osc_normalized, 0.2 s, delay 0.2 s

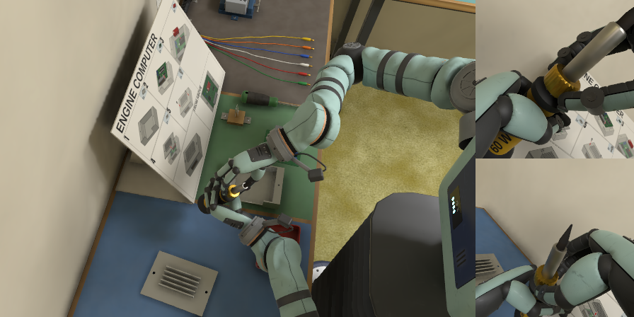R 484 -47 989, 28 32 -91, 86 33 38, 19, tips 13 24 104, 18 56 105, 3 55 104. L 520 -84 955, 37 -92 14, -91 -39 -15, 0, tips 11 -39 101, 17 -36 103, 3 -37 102. Base. Camera 458 321 1736, 3 -51 -86, -98 -17 6

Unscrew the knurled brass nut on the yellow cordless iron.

[0.003, 0.003, 0.003, -0.194, 0.034, 0.411, 0.89, 0.000, 0.000, 0.000, 0.000, 0.000, 0.000, 0.000, 0.000, 0.000, 0.000, 0.000, 0.000, 0.000, 0.000, 0.000, 1.00, 0.000, 0.000, 0.000, 0.000, 0.000, 0.000, 0.000, 0.000, 0.000, 0.000, 0.000, 0.000]
